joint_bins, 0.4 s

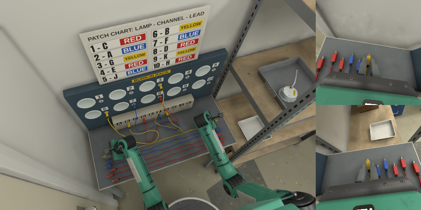R joints 20 -4 -7 88 -43 -102 84, 611 -307 824, 13 -64 -76, -99 -8 -9, 11. L joints 21 -9 9 89 -51 -92 72, 608 375 824, 10 64 -76, 100 -6 8, 11. Torso joints 692. Base. Camera 211 210 2031, 45 -16 -88, -32 -95 1

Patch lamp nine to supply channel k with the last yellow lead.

115 136 116 178 142 136 93 0 114 129 97 178 155 121 113 0 128 128 128 128
